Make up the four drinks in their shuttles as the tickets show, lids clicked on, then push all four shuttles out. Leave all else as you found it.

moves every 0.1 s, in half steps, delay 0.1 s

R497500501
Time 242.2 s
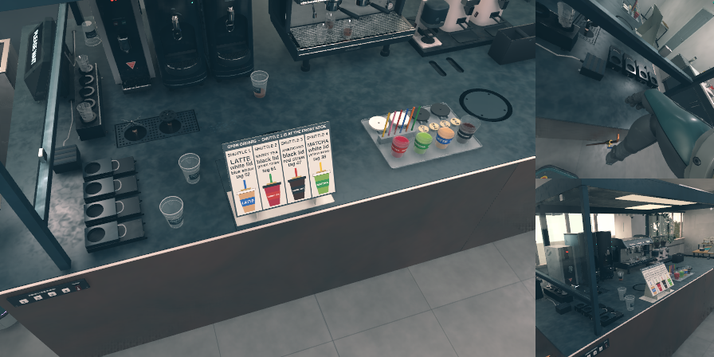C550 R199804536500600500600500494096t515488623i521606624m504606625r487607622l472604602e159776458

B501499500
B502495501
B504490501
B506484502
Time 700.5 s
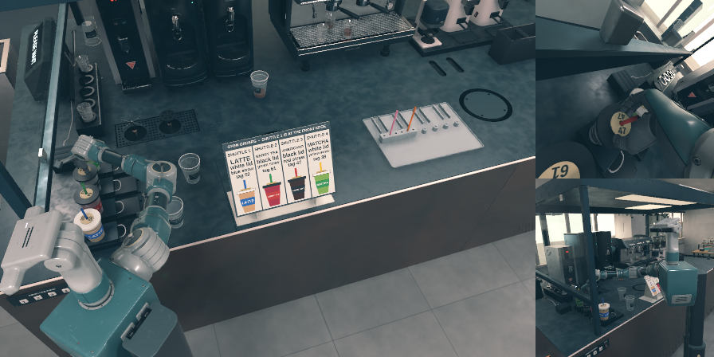C550 R312819528499600501432498573043t515518624i524576625m506575625r490541561l479540555e406770475

hold
Rt500503500m500499500
R501500496t500501500i500499500
Rt500499500i500501500m500501500
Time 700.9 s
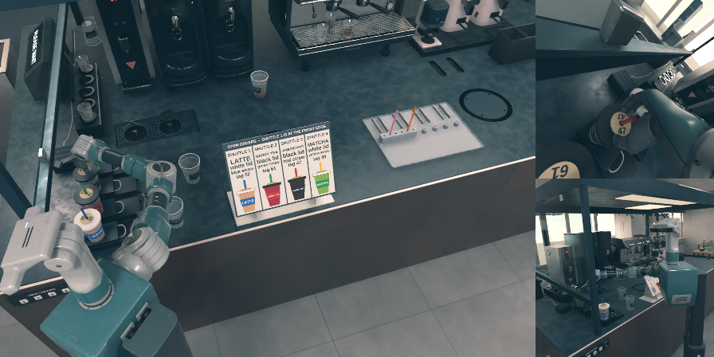C550 R312819528499600501432498573043t515518624i524575625m506575625r490541561l479540555e406770475

R501498496t500498500i500502500m500501500
R503480497t500498500i500502500m500502500
R503458497t500497500i500503500m500503500e502480505
R501434496t500494500i500506500m500506500r500500501l500500501
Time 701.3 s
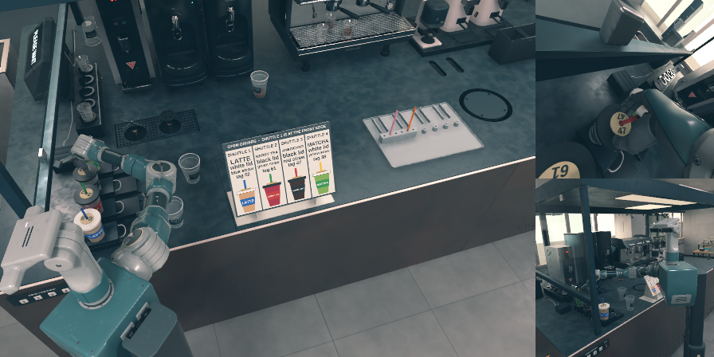C550 R312816528499600502432498573046t515516624i524577625m506576625r490541561l479540555e406768475

R506422496m500506500r500500502l500499502
R525428502r500499503l500499503
R544442509498500499500r500499503
R545462509r500500502l500500502
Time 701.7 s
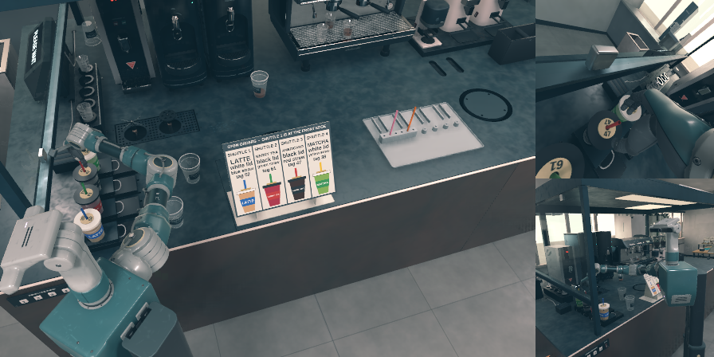C550 R316802529499600502432498573057t515511624i524583625m506583625r490540563l478539557e410762477

R537476509499498497500r500500502
R520490503499498497500
Rl501500501
hold
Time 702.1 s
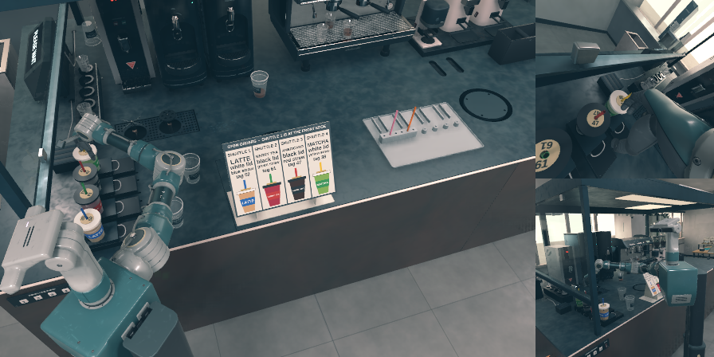C550 R322797531500600501431499573058t515510624i524583625m506583625r490540566l478540559e413761477

hold
Rt501500500i500501500
Rt516506501i500511499m500505501r500500501
Rt543530494i501528494m500520501r499500517l500499506
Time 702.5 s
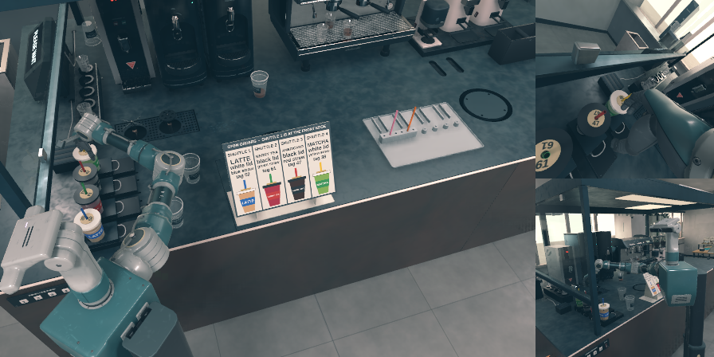C550 R322797531500600500431500573059t518511625i524585625m506584625r490540566l479539559e413761477

Rt554554477i502549481m500545495r496527548l496506528
Rt538571460i502547475m499558482r491578547l488539544
Rt502568454i501527482m498544481r493598517l479576524
Rt486545468i500510491r496576488l482575499
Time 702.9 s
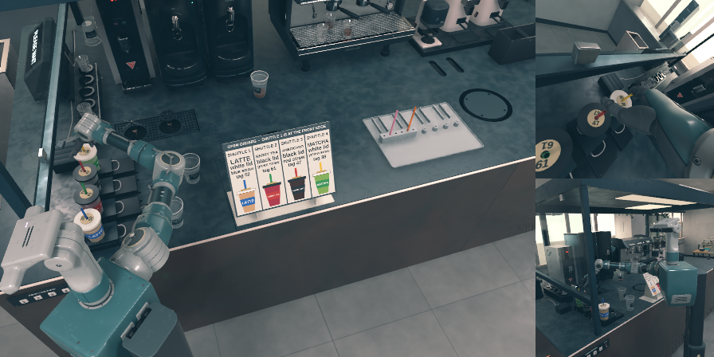C550 R322797531500600500431500573044t573581589i526638603m505642613r483607620l464573605e413761477

Rt491518486i501505494m499509491l493546484
Rt497503498i501500500m500496503r500510492
Rt496492511i502492507m500450520r501479513l500494504
Rt486486517i502478518m501402500r505423512l508455515
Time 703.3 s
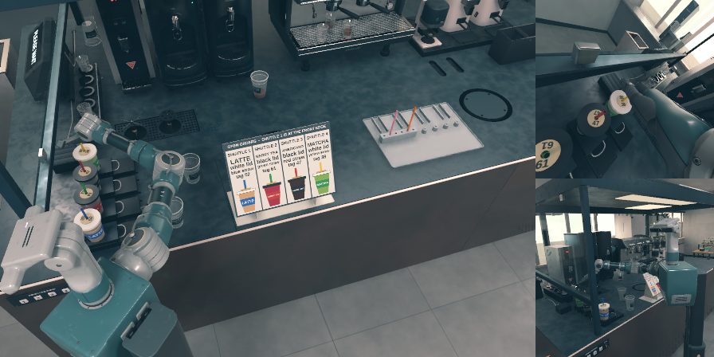C550 R322797531500600500431500573024t561599578i527638602m504637616r483637605l458618591e413761477

Rt477481516i502473518m501403458r507399475l518423493
Rt477486509m500441442r506425441l519430461
Rt484494502i500488506l516464452
Rt494496500l506494469
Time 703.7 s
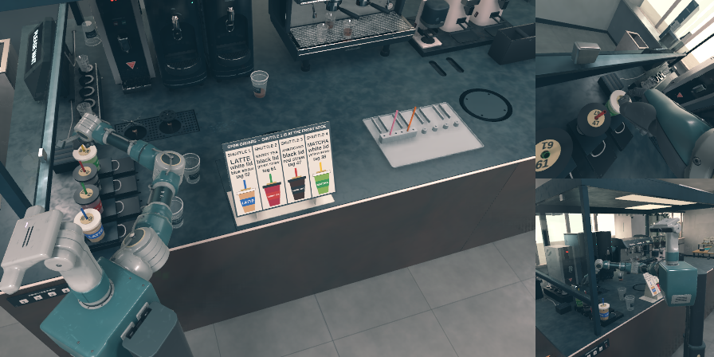C550 R322797531500600500431500573000t537582594i529613620m505540575r490537573l477538574e413761477

Rt498497501m500500493l499500490
R505498493m500501495r500500498l500501497
R517500476498502499500t500498501
R533504454499504497500
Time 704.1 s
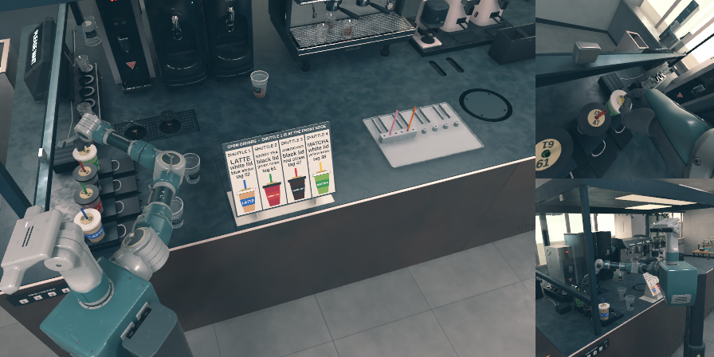C550 R322798530500600500432500573000t533579595i529610621m505540565r490537559l478537555e414761477

R549504432497504497500t500499500
R558506419495504496500
R562508414495506496500
R560510413495506496500
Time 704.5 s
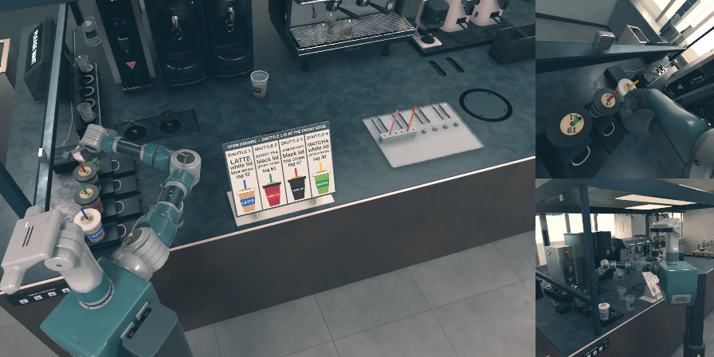C550 R333799516502600498434503575000t533578595i529610621m505540564r490537559l478538555e427759476

R559510415495506496500
R559508415495506496500
R562508414493506495500
R562510414493504495500
